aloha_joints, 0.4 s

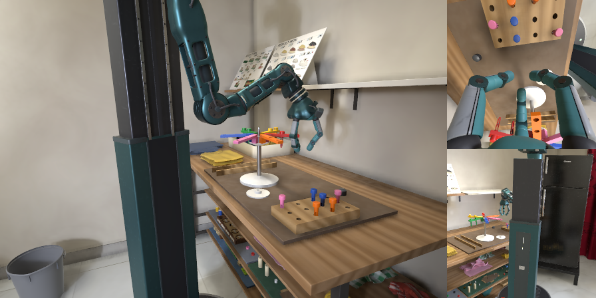R joints -66 5 112 -24 -86 -145, 269 320 216, -1 1 -100, -90 -43 1, 32, tips 0 -24 152, 21 12 152, -21 12 152. Torso joints 839. Base. Camera 649 -476 401, -66 72 -21, 74 67 -3
[-1.153, 0.095, 1.961, -0.419, -1.497, -2.522, 0.22, 0.000, -0.024, 0.152, 0.021, 0.012, 0.152, -0.021, 0.012, 0.152, 0.839, 0.000, 0.000, 0.000]

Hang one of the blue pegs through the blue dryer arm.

[-0.964, 0.099, 1.712, -0.460, -1.278, -2.410, 0.22, 0.000, -0.024, 0.152, 0.021, 0.012, 0.152, -0.022, 0.012, 0.152, 0.839, 0.000, 0.000, 0.000]
